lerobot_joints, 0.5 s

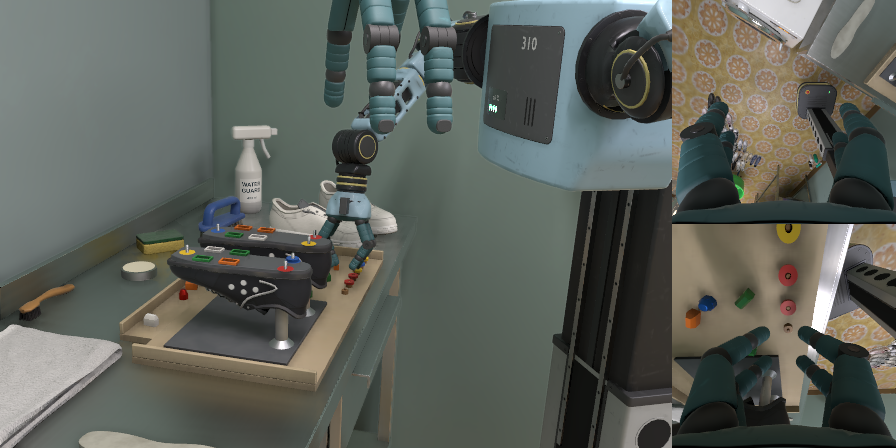R joints 75 105 -121 131 69 -43 -124, 259 -346 973, 11 21 -97, -88 47 0, 28, tips 19 -22 131, 19 22 131, -19 22 131, -19 -22 131. L joints -11 129 20 93 -52 93 -75, 430 388 1361, 0 0 -100, 0 -100 0, 112, tips 19 66 131, 19 -66 131, -19 -66 131, -19 66 131. Torso joints 889. Base. Camera 574 853 1413, -23 -93 -28, -97 23 3
{"right_j1.pos": 75.3, "right_j2.pos": 104.9, "right_j3.pos": -120.8, "right_j4.pos": 130.5, "right_j5.pos": 69.3, "right_j6.pos": -42.7, "right_j7.pos": -123.8, "right_grip.pos": 25, "right_thumb_x.pos": 18.6, "right_thumb_y.pos": -22.2, "right_thumb_z.pos": 131.2, "right_index_x.pos": 18.6, "right_index_y.pos": 22.3, "right_index_z.pos": 131.3, "right_middle_x.pos": -18.6, "right_middle_y.pos": 21.8, "right_middle_z.pos": 130.7, "right_ring_x.pos": -18.6, "right_ring_y.pos": -21.8, "right_ring_z.pos": 130.7, "left_j1.pos": -11.0, "left_j2.pos": 128.6, "left_j3.pos": 20.4, "left_j4.pos": 92.8, "left_j5.pos": -51.9, "left_j6.pos": 93.3, "left_j7.pos": -75.1, "left_grip.pos": 100, "left_thumb_x.pos": 18.6, "left_thumb_y.pos": 66.1, "left_thumb_z.pos": 131.0, "left_index_x.pos": 18.6, "left_index_y.pos": -66.1, "left_index_z.pos": 131.0, "left_middle_x.pos": -18.6, "left_middle_y.pos": -66.1, "left_middle_z.pos": 131.0, "left_ring_x.pos": -18.6, "left_ring_y.pos": 66.1, "left_ring_z.pos": 131.0, "t1.pos": 888.7, "forward.pos": 0.0, "left.pos": 0.0, "turn_left.pos": 0.0}

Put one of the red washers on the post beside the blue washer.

{"right_j1.pos": 72.9, "right_j2.pos": 103.8, "right_j3.pos": -123.4, "right_j4.pos": 127.4, "right_j5.pos": 69.1, "right_j6.pos": -36.8, "right_j7.pos": -127.4, "right_grip.pos": 25, "right_thumb_x.pos": 18.6, "right_thumb_y.pos": -22.9, "right_thumb_z.pos": 130.8, "right_index_x.pos": 18.6, "right_index_y.pos": 22.2, "right_index_z.pos": 131.4, "right_middle_x.pos": -18.6, "right_middle_y.pos": 21.9, "right_middle_z.pos": 130.6, "right_ring_x.pos": -18.6, "right_ring_y.pos": -21.9, "right_ring_z.pos": 130.6, "left_j1.pos": -11.0, "left_j2.pos": 128.6, "left_j3.pos": 20.4, "left_j4.pos": 92.8, "left_j5.pos": -51.9, "left_j6.pos": 93.3, "left_j7.pos": -75.1, "left_grip.pos": 100, "left_thumb_x.pos": 18.6, "left_thumb_y.pos": 66.1, "left_thumb_z.pos": 131.0, "left_index_x.pos": 18.6, "left_index_y.pos": -66.1, "left_index_z.pos": 131.0, "left_middle_x.pos": -18.6, "left_middle_y.pos": -66.1, "left_middle_z.pos": 131.0, "left_ring_x.pos": -18.6, "left_ring_y.pos": 66.1, "left_ring_z.pos": 131.0, "t1.pos": 888.7, "forward.pos": -0.1, "left.pos": -0.1, "turn_left.pos": 0.0}
